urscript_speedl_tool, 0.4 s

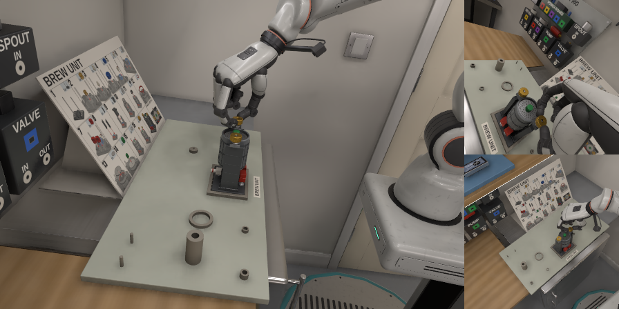R 49 333 712, 0 100 0, -89 0 -45, 2, tips 13 49 154, 36 81 156, 9 63 98, -14 58 88, -31 58 80. Base. Camera 1342, 6 51 86, 99 -12 0

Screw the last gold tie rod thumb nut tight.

speedl(in_tool([0.000, 0.000, 0.000, 0.00, 0.00, 0.00]), a=5)
rq_move(255)
set_thumb([0.018, -0.003, -0.001])
set_index([-0.013, 0.004, 0.001])
set_middle([0.000, 0.000, 0.000])
set_ring([0.000, 0.000, 0.000])
set_little([0.000, 0.000, 0.000])
set_base([0.000, 0.000, 0.000])
